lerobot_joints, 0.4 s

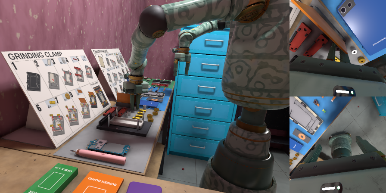R joints 98 15 -115 93 -109 78 -125, 446 -44 149, 0 0 -100, 0 -100 0, 110. L joints 66 60 -96 94 -128 71 -3, 415 362 17, 0 0 -100, -39 -92 0, 14. Torso joints 388. Base. Camera -208 950 310, 67 -70 -27, -71 -70 7
{"right_j1.pos": 98.5, "right_j2.pos": 14.5, "right_j3.pos": -114.9, "right_j4.pos": 93.0, "right_j5.pos": -109.4, "right_j6.pos": 77.9, "right_j7.pos": -124.9, "right_grip.pos": 100, "left_j1.pos": 65.8, "left_j2.pos": 59.7, "left_j3.pos": -96.2, "left_j4.pos": 93.6, "left_j5.pos": -128.3, "left_j6.pos": 71.1, "left_j7.pos": -3.0, "left_grip.pos": 13, "t1.pos": 388.4, "forward.pos": 0.0, "left.pos": 0.0, "turn_left.pos": 0.0}

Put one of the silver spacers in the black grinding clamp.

{"right_j1.pos": 98.5, "right_j2.pos": 14.5, "right_j3.pos": -114.9, "right_j4.pos": 93.1, "right_j5.pos": -109.4, "right_j6.pos": 77.9, "right_j7.pos": -124.8, "right_grip.pos": 100, "left_j1.pos": 66.6, "left_j2.pos": 60.7, "left_j3.pos": -96.3, "left_j4.pos": 94.9, "left_j5.pos": -128.2, "left_j6.pos": 71.9, "left_j7.pos": -4.3, "left_grip.pos": 9, "t1.pos": 388.4, "forward.pos": 0.0, "left.pos": 0.0, "turn_left.pos": 0.0}
